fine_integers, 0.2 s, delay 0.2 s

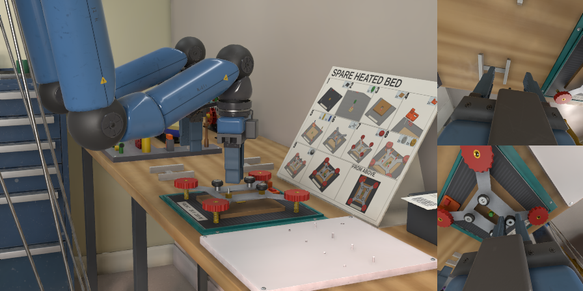R 423 -97 73, 0 -1 -100, -59 -81 0, 23. L 447 226 75, 0 1 -100, -1 -100 -1, 64. Base. Camera -97 -1289 405, 37 91 -20, 93 -38 0
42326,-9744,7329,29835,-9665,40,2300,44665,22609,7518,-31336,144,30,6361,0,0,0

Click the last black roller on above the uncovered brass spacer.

42254,-8916,7380,29980,-9481,82,0,44653,22590,7527,-31337,143,30,6361,-1,-3,2
